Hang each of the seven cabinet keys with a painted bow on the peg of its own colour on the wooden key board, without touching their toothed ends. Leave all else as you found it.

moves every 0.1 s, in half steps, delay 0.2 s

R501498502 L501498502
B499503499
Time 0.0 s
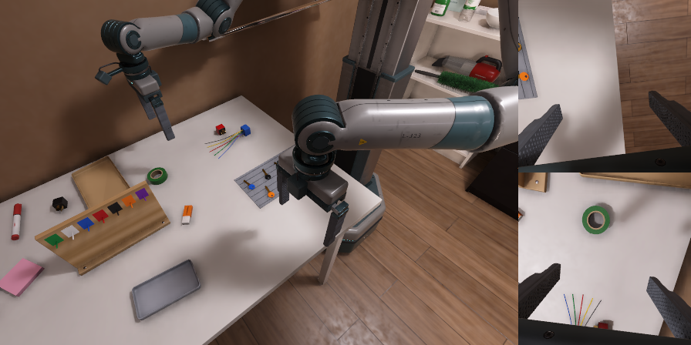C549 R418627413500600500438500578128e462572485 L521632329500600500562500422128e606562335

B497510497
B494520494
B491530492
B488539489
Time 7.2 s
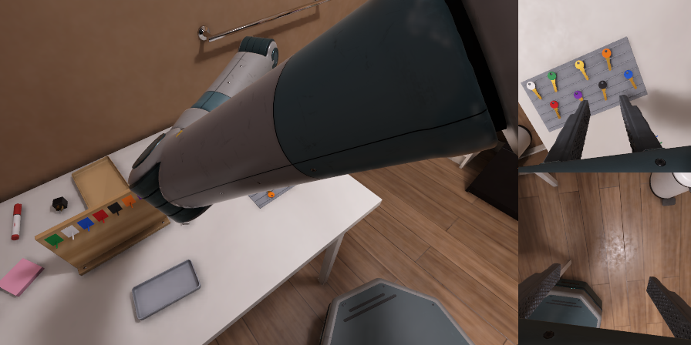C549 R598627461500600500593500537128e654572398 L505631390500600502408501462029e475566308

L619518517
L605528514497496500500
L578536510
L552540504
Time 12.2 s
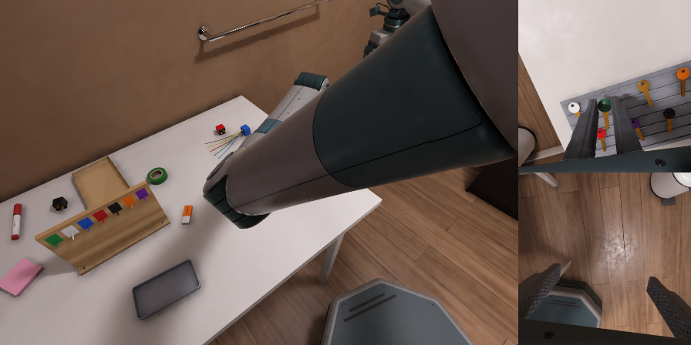C549 R598627461500600500593500537128e654572398 L528651390504600503413505452019e491580310

L472468475517454469500
L467472473517454469500e465496402
L462474468520454469500
L456474465520456469500
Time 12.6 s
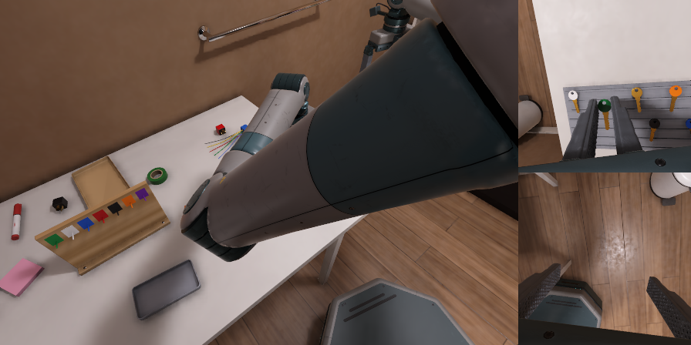C549 R598627461500600500593500537128e654572398 L524646387519597514429523433019e485580296

L450476459520456469500
L443476455518454470500
L438478449518454470500
L431478445518454470500
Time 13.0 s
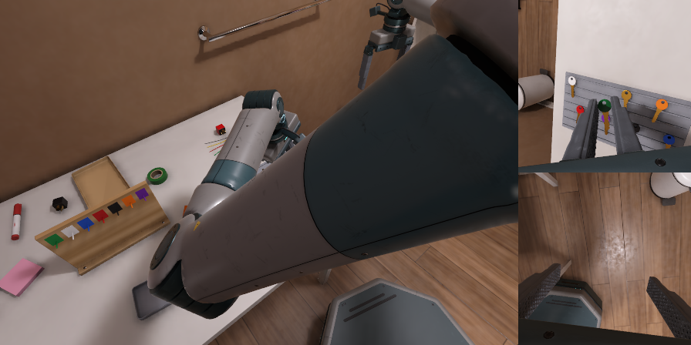C549 R598627461500600500593500537128e654572398 L516642381530591530453541422019e480578277

L424476441520454469500
L416476436520454469500
L409476432518454470500
L404478427518454470500
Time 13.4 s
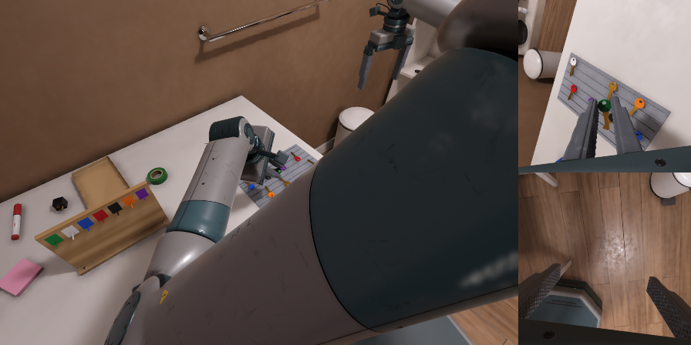C549 R598627461500600500593500537128e654572398 L504639372535581546482554418019e477573256

L399478422518454470500
L394478420518454470500
L388480417518454470500
L385480414520454472500e545486409
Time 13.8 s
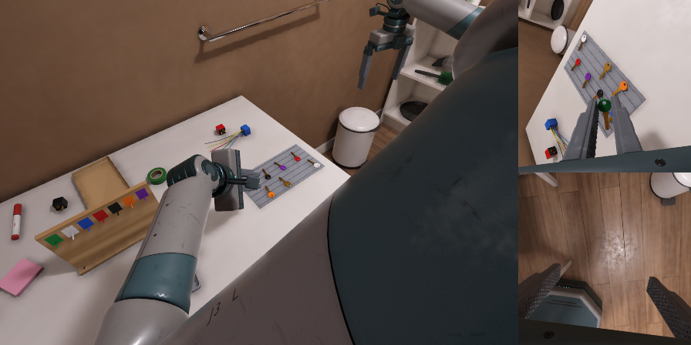C549 R598627461500600500593500537128e654572398 L486635359534569564516563424019e476564237

L382480411520454472500
L381482410520454472500
L382482408518454470500
L382482408518454470500
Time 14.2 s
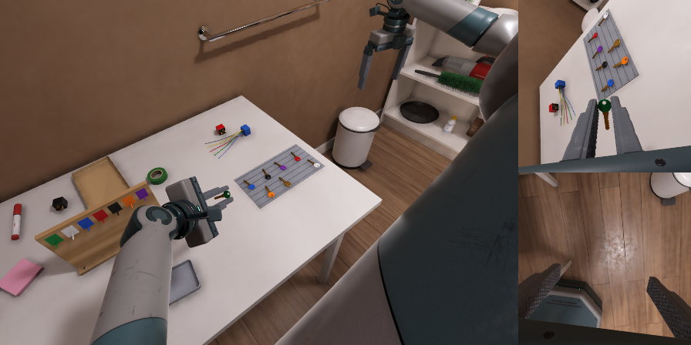C549 R598627461500600500593500537128e654572398 L467633345527557578544565438019e483563223

L384484410518454470500
L382484411521454470500
L385484414521454470500
L388484417521454470500
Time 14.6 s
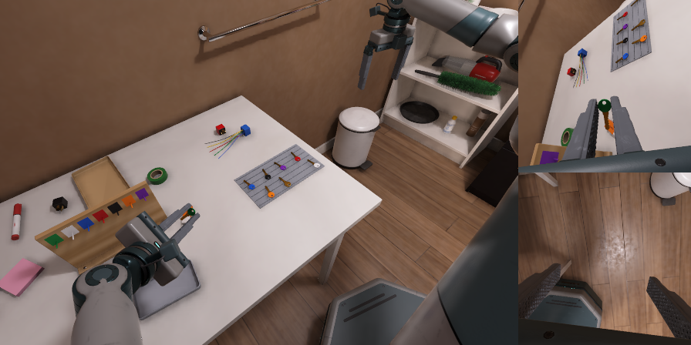C549 R598627461500600500593500537128e654572398 L450630333516547587565561455019e493567217

L392486421520454472500
L397488425518454470500
L401488429518454470500e516516507
L405490434518452470500e513516507
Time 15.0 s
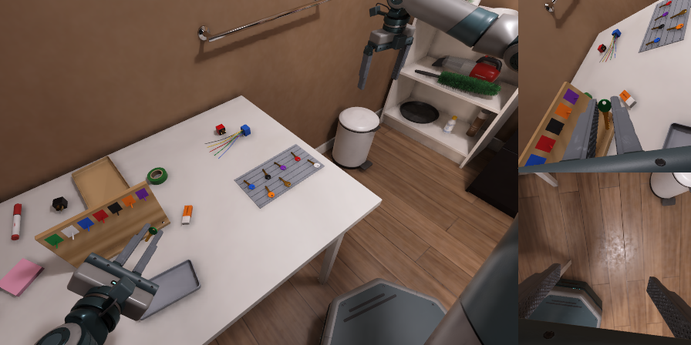C549 R598627461500600500593500537128e654572398 L431628321500536593583553480019e499571217

L408490439520452472500e513516510
L414492445520452472500
L421492449520454472500
L426494455518454470500
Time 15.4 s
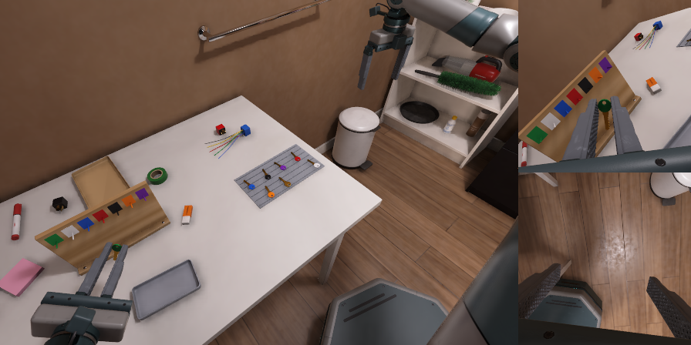C549 R598627461500600500593500537128e654572398 L416627311481528594592539507019e501573218

L432494460518454470500
L438496466518452470500e527528516
L441498472520452472500e530530518
L443498477520454472500e524528518
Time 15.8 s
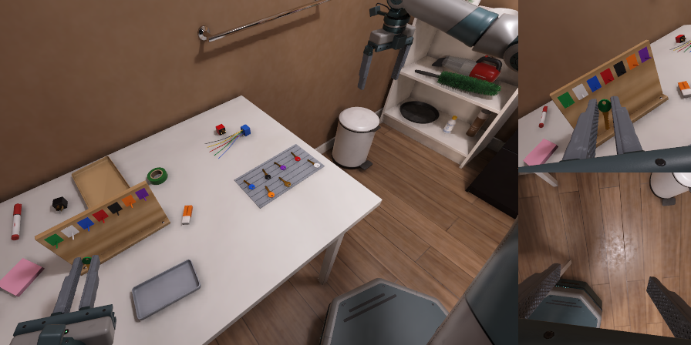C549 R598627461500600500593500537128e654572398 L404627305462524590592521533019e503576219

L446500486517458475500e511520517
L449502497514464480500e499514521
L456504510510476487500e487510527
L468506518e480508528
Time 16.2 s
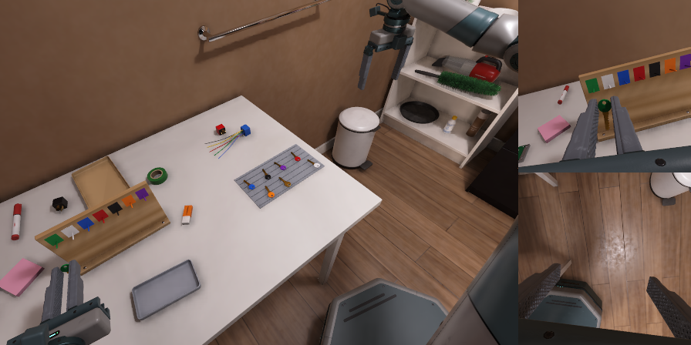C549 R598627461500600500593500537128e654572398 L395627303446522581583504555019e506579222

L479504516e482506524
L490500510e487502513
Le493500507
hold
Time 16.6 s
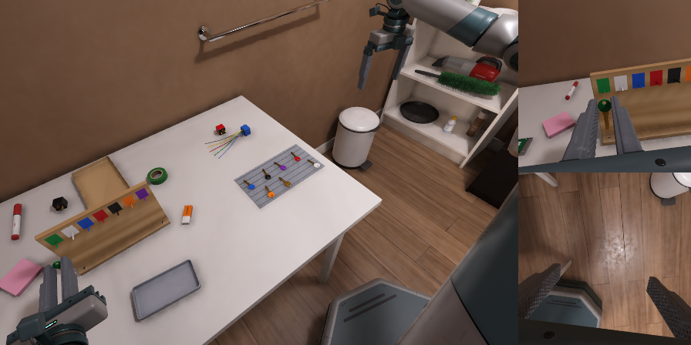C549 R598627461500600500593500537128e654572398 L391628305442522578580500560019e504581226

hold
hold
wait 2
L503496500
L504496501
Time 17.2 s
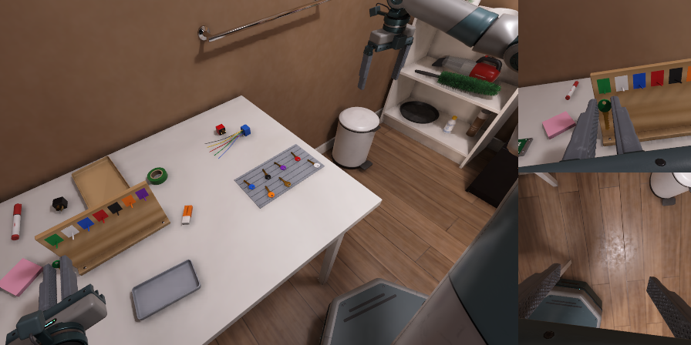C549 R598627461500600500593500537128e654572398 L390628305442522578580500560019e504581226

hold
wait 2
L494500511
L484504521499500499500
L473508535
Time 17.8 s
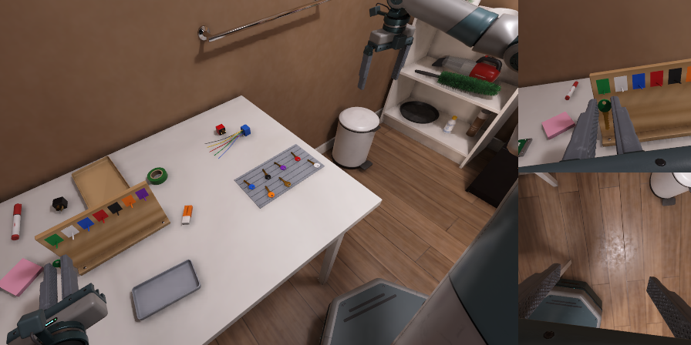C549 R598627461500600500593500537128e654572398 L391628306442522578580500560019e504581226

L469510542
L472510540
L479506530
L486502520
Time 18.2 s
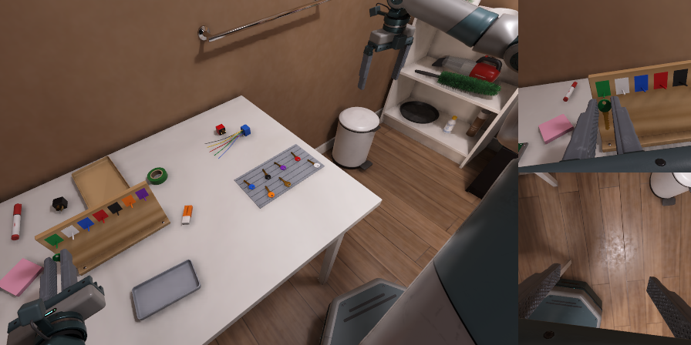C549 R598627461500600500593500537128e654572398 L386630312442523578580500560019e499581233

L489500514
L492500514
L492502514
L492502514
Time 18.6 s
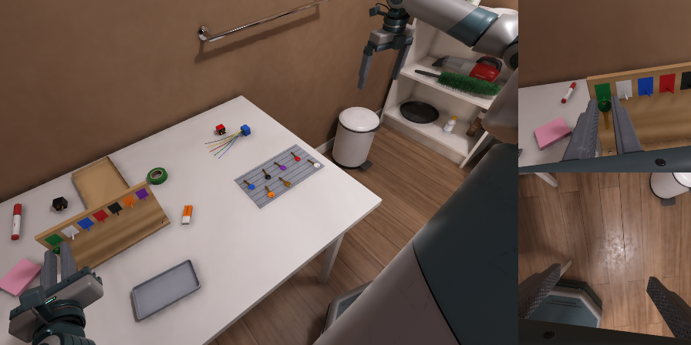C549 R598627461500600500593500537128e654572398 L384631315442523578580500560019e496582236

L492502514
L493502513
L496502507
L499500504
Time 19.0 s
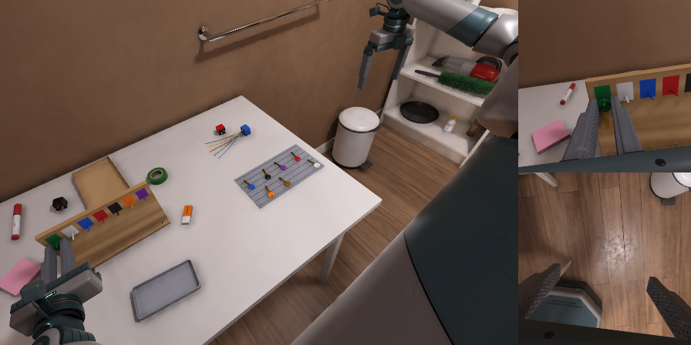C549 R598627461500600500593500537128e654572398 L382632318442523578580500560019e495582239

hold
hold
hold
L501496499500500500510
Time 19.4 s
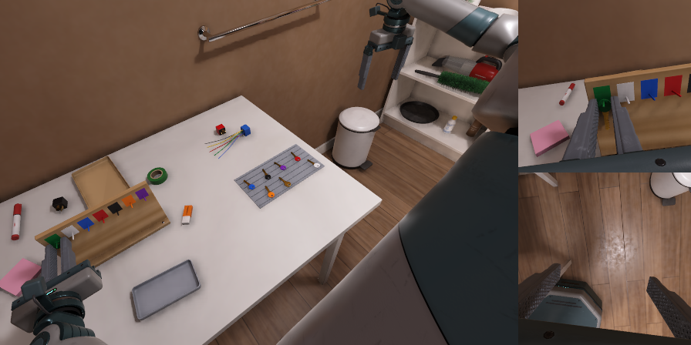C549 R598627461500600500593500537128e654572398 L381632318442523578580500560019e494582240

L501496499500500500504
hold
hold
hold
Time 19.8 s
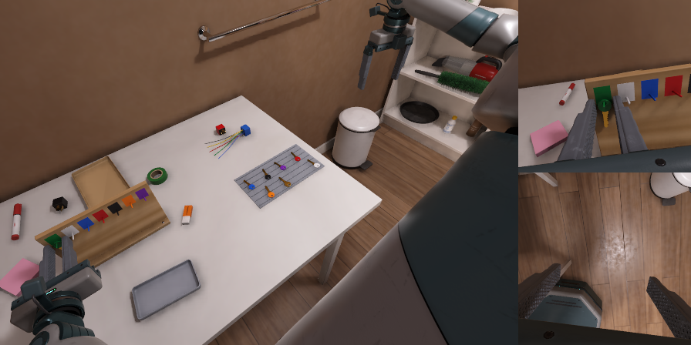C549 R598627461500600500593500537128e654572398 L381632318442523578580500560023e494582240

hold
hold
L508494492
L517492483
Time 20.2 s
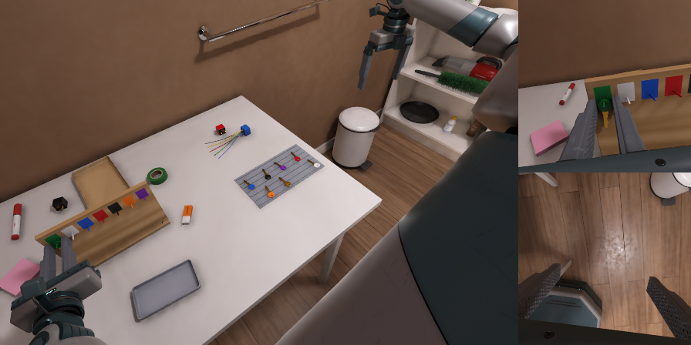C549 R598627461500600500593500537128e654572398 L381632318442523578580500560023e494582240

L530488467
L542482458500502503506
L555482462496512507500
L565484474489522514500
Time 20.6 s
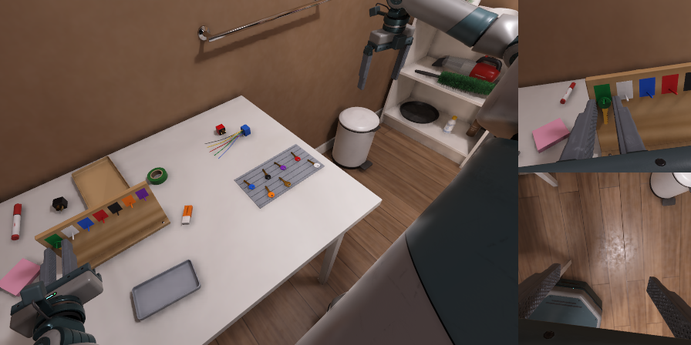C549 R598627461500600500593500537128e654572398 L385631313442523578581500559029e497582235

L569488493483532520500
L569492507480538523500
L572494518479542524500
L574496525479542524500
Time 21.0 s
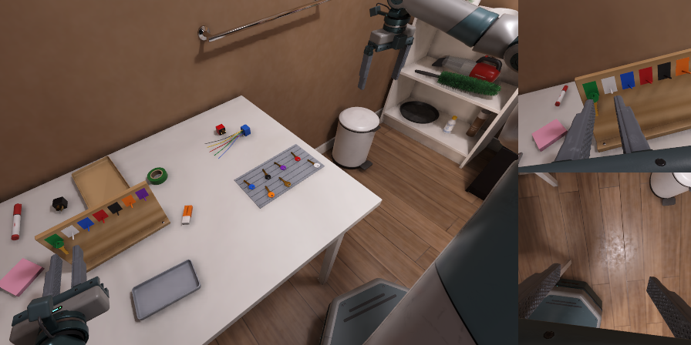C549 R598627461500600500593500537128e654572398 L396629312453525585588514545029e501580228

L578496532477544525500e489478477
L583498538477544525500e486476477
L589498544477544525500e486476477
L595500549479542524500e487476479
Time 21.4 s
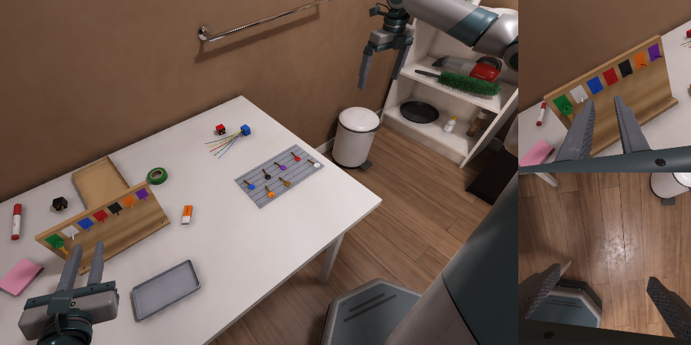C549 R598627461500600500593500537128e654572398 L408629317470531590593531521029e500577224

L600500555479544524500e486474480
L606502561479544524500e482472482
L610502565479544524500e476470484
L615502569477544525500e469466486
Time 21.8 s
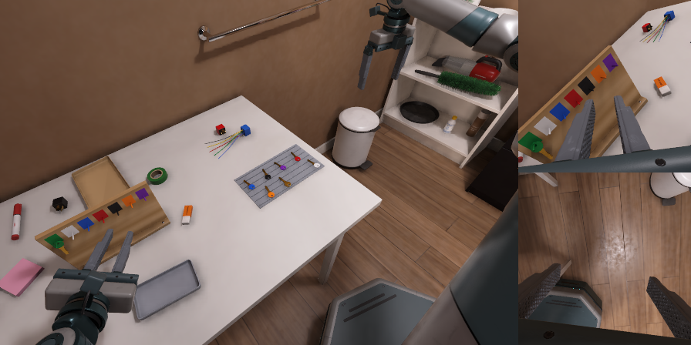C549 R598627461500600500593500537128e654572398 L421630325484537591590543498029e498573220

L620502572477544525500e463464492
L623502575477544525500e451458499
L627504576479544524500e439452507
L629504580479542524500
